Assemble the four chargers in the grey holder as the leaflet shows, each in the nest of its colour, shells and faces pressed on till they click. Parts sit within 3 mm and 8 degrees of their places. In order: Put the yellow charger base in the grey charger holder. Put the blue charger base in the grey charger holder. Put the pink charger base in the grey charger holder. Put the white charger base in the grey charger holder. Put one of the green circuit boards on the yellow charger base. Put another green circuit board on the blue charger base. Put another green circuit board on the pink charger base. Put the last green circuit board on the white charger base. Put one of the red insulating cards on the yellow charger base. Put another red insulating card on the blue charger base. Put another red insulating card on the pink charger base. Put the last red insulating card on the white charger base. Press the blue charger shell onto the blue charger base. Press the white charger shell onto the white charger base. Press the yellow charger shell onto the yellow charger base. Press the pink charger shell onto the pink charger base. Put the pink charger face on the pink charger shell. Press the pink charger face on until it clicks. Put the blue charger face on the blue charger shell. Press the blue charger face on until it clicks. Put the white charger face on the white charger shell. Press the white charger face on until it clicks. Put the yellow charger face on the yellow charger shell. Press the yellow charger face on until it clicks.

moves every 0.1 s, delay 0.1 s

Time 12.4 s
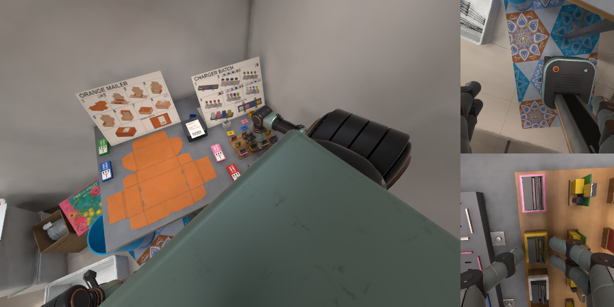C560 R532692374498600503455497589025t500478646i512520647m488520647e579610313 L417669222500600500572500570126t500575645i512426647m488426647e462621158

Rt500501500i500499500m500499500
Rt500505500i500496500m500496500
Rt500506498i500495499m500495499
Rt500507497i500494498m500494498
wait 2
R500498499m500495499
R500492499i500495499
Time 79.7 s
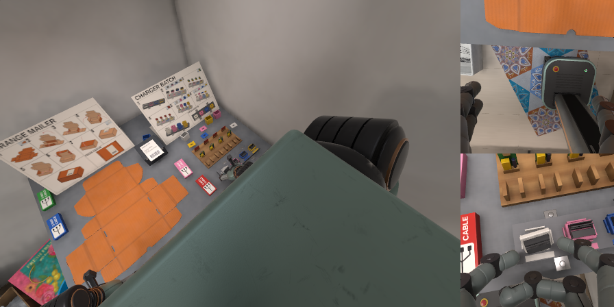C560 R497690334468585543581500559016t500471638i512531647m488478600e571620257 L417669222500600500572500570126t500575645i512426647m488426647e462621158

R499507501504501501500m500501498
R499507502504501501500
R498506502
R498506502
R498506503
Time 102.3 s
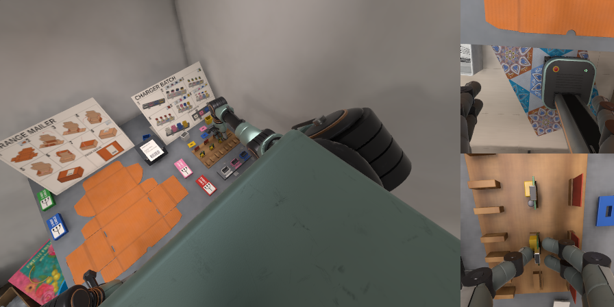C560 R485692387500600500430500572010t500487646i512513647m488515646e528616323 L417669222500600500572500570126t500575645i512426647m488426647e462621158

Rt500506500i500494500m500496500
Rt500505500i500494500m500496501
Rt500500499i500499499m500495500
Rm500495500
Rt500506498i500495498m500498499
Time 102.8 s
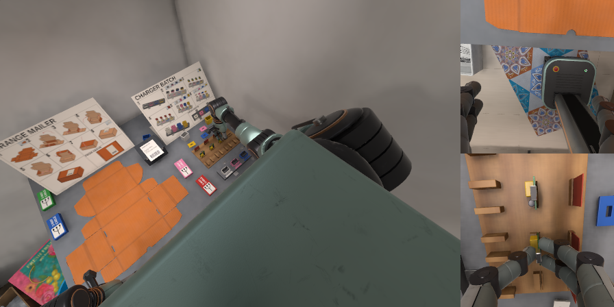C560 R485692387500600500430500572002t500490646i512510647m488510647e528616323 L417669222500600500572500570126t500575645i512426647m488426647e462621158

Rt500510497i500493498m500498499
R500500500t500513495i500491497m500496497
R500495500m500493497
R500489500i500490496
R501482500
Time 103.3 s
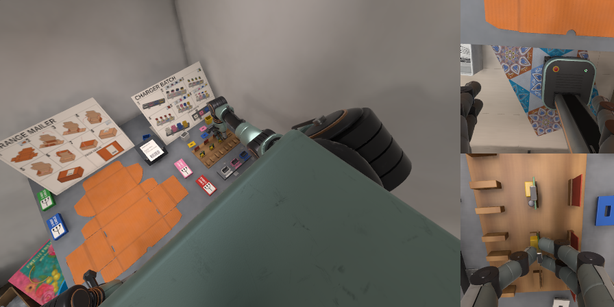C560 R485691387500600500430500572000t500493646i512509647m488510647e528616323 L417669222500600500572500570126t500575645i512426647m488426647e462621158

R502478499
R506477495
R513481489
R526489480
R537497472
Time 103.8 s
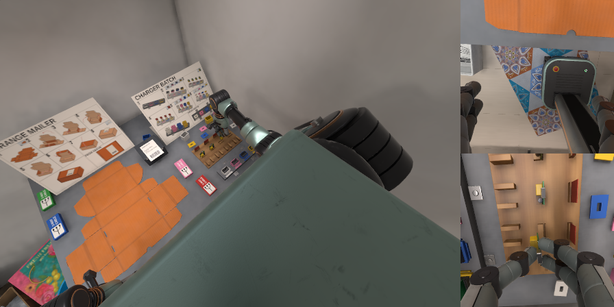C560 R489680385500600500430499572000t500493646i512509647m488510647e535618321 L417669222500600500572500570126t500575645i512426647m488426647e462621158

R543501467
R543501467
R542501468
R540503469
R532508475
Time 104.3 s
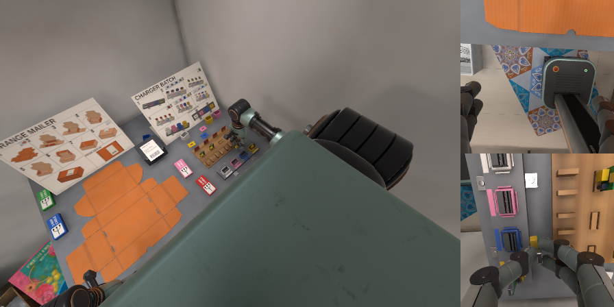C560 R510680368500600501430499572000t500493646i512509647m488510647e562619312 L417669222500600500572500570126t500575645i512426647m488426647e462621158

R520512484
R509510493
R503505498
hold
hold
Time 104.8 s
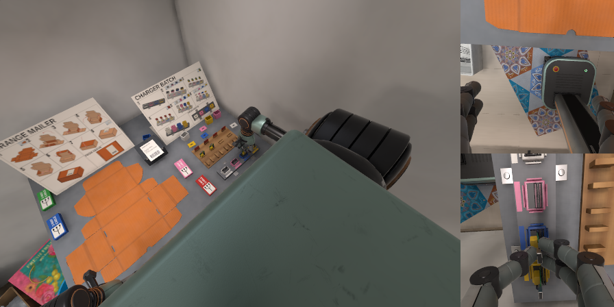C560 R518684363500600500430500572000t500493646i512509647m488510647e575615308 L417669222500600500572500570126t500575645i512426647m488426647e462621158

hold
R501502499501501503500
R502504499502502506500
R503506498502502506500
R501507499
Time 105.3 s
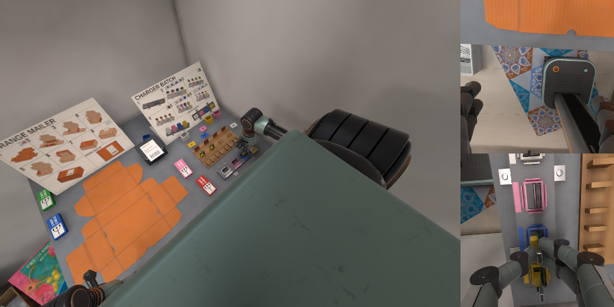C560 R518684363495600502432495573000t500493646i512509647m488510647e578614308 L417669222500600500572500570126t500575645i512426647m488426647e462621158

R500507499
R499507500
R500501500
R500498500t500509496m500492496
hold
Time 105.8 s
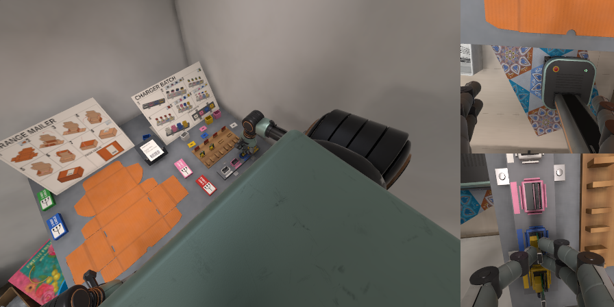C560 R518686363493600502432493573000t500493646i512509647m488511647e578614307 L417669222500600500572500570126t500575645i512426647m488426647e462621158

hold
hold
hold
R500500500
R500498500
R500496500
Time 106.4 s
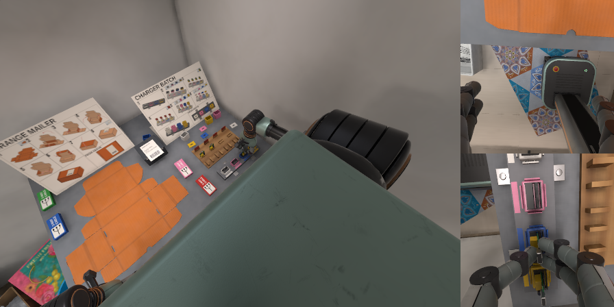C560 R518685363493600502432494573000t500493646i512509647m488510646e579613308 L417669222500600500572500570126t500575645i512426647m488426647e462621158

R500495499
R500497499500501500500
R500499500499501500500
hold
hold
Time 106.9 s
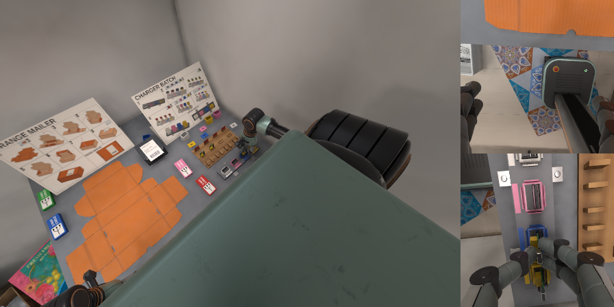C560 R518684363493600502433494574000t500493646i512509647m488510646e580612308 L417669222500600500572500570126t500575645i512426647m488426647e462621158

hold
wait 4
R500502499
R500504499500499501500
R500506499
R500507500500499500500
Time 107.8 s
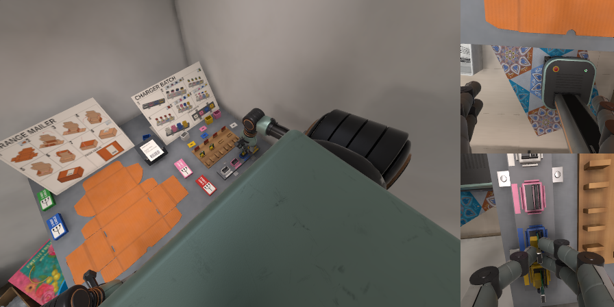C560 R518684362492600501433494574000t500493646i512509647m488510646e579613308 L417669222500600500572500570126t500575645i512426647m488426647e462621158

R499506500
R499506500
R500507499
R501507499
hold
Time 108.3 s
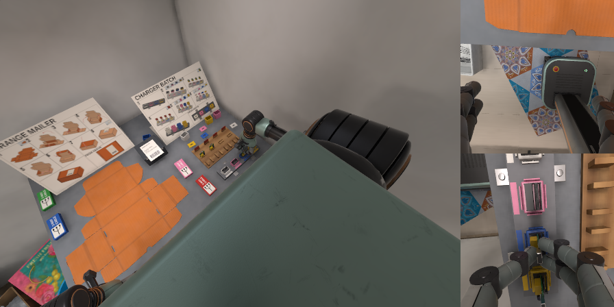C560 R518687362493600501432494573000t500493646i512509647m488510646e578614307 L417669222500600500572500570126t500575645i512426647m488426647e462621158

R500501500
R500501500
hold
hold
hold
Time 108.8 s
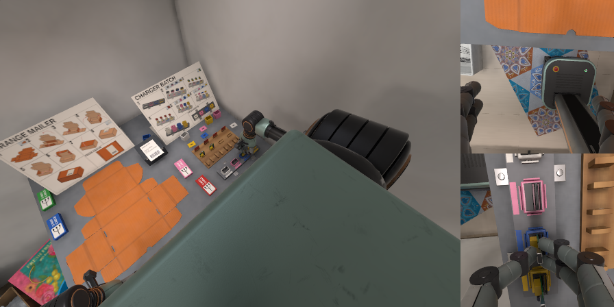C560 R518687363493600501432494573000t500493646i512509647m488510646e577614307 L417669222500600500572500570126t500575645i512426647m488426647e462621158

hold
R501500500t500507497i500493497m500494498
Rt500502499i500498499m500498499
R500500500t500499500i500501500m500501500
Rt500498500i500502500m500502500
Rt500497500i500503500m500503500
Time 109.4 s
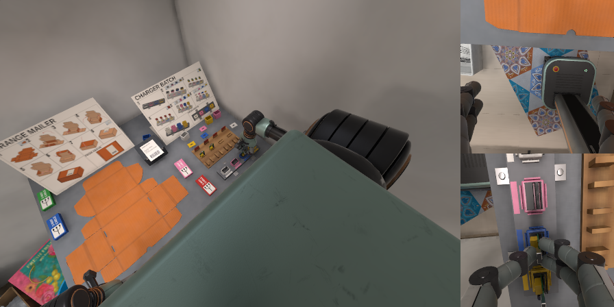C560 R518687363493600501432494573002t500492646i512510648m488511646e578614307 L417669222500600500572500570126t500575645i512426647m488426647e462621158

R500499499t500495500i500504500m500504500
R500493499t500487499i500511499m500512500
R501487500m500509500
R500481500i500507499m500505500
R498477500499500500500t500497500
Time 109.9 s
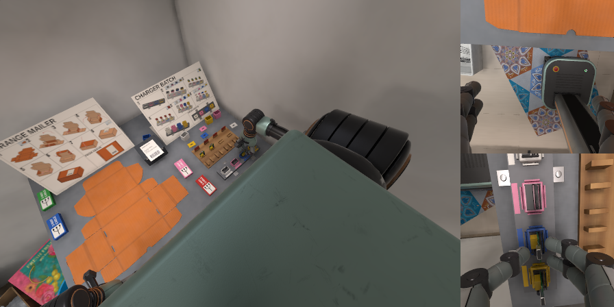C560 R518684363493600502432494573022t500480645i512519647m488521646e579613308 L417669222500600500572500570126t500575645i512426647m488426647e462621158

R491480502
R481487505500500499500
R467494510500499498500
R456499513
R450501514500499498500
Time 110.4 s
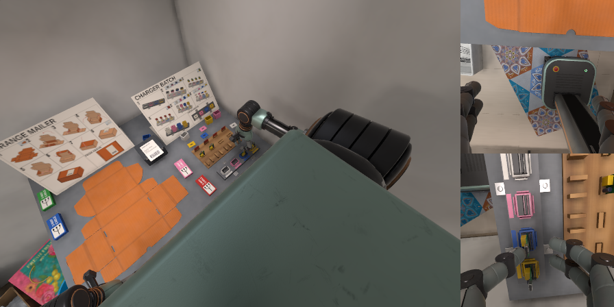C560 R508676366494600501431495573027t500477645i512522646m488522646e566618311 L417669222500600500572500570126t500575645i512426647m488426647e462621158

R449501514500500497500
R448500514500500497500
R449501514500499497500
R454507513500499498500
R458514512500499498500
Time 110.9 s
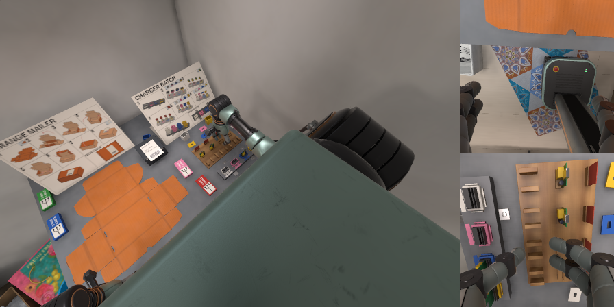C560 R485676372498600500431499572027t500477645i512522646m488522646e538623313 L417669222500600500572500570126t500575645i512426647m488426647e462621158

R473521508
R488523503
R499517500
hold
hold
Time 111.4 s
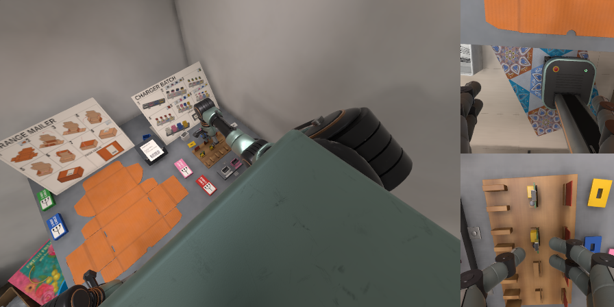C560 R473685375500600499430501571027t500477645i512522646m488522646e523620315 L417669222500600500572500570126t500575645i512426647m488426647e462621158

hold
R501511499500501500500t500504500i500496500m500496500
R501520499t500505500m500495500
R501521499t500505500i500496500
R500515500t500505500i500496500m500495500
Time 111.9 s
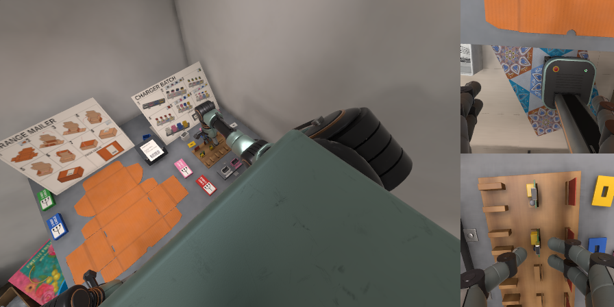C560 R473689375500600499431501572022t500480645i512520646m488519646e523620315 L417669222500600500572500570126t500575645i512426647m488426647e462621158

R500509500t500505500i500496500m500495500
Rt500505500i500496500m500495500
Rt500505500i500496500m500495500
Rt500505500i500496500m500495500
Rt500505500i500496500m500495500
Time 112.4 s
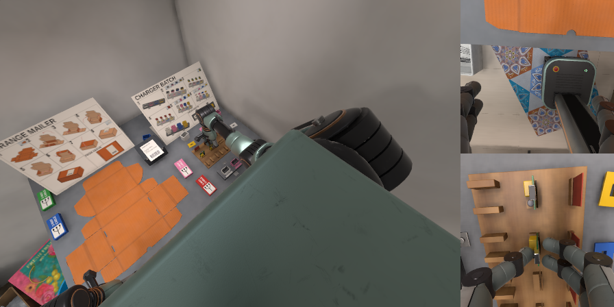C560 R473693375500600500431500572008t500488645i512514646m488512647e522619315 L417669222500600500572500570126t500575645i512426647m488426647e462621158

Rt500505500i500495500m500495500
Rt500499500i500495500m500499500
Ri500495500m500500499
Rt500505498i500499499m500496498
R500500500t500510497i500499499m500494498
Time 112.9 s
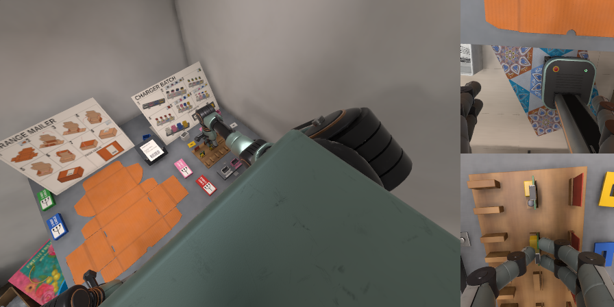C560 R473693375500600500431500572003t500489646i512509647m488509647e522620315 L417669222500600500572500570126t500575645i512426647m488426647e462621158

R500495500t500512495i500497497m500492497
R500488500t500510496i500494497
R501481499m500491496
R502478498
R507478495m500491497
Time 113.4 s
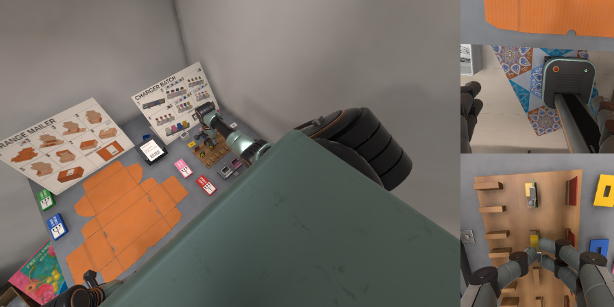C560 R473688375500600500431500572000t500492645i512510646m488509647e523620315 L417669222500600500572500570126t500575645i512426647m488426647e462621158

R514482490
R525490480500500500500
R536496472
R542501468
R544502467
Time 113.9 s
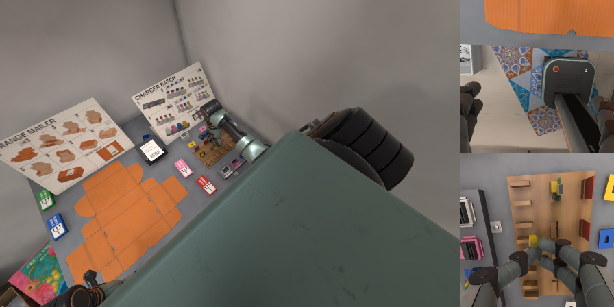C560 R483680368500600500431500572000t500492645i512510646m488509647e536624309 L417669222500600500572500570126t500575645i512426647m488426647e462621158

R543502467
R541503468
R530507477
R520512485
R509510493
